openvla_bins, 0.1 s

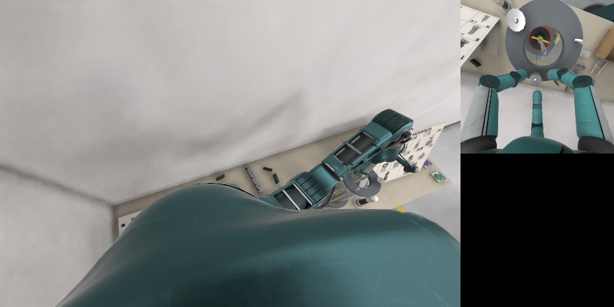R 464 36 641, 0 47 88, -100 7 -4, 42, tips 0 -29 153, 25 15 153, -26 15 153. Base. Head -20 62. Camera 1700, 0 -47 -88

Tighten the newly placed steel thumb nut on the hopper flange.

128 129 131 128 128 128 73 128 128 128 128 128 128 128 128 128 128 128 128 128 128
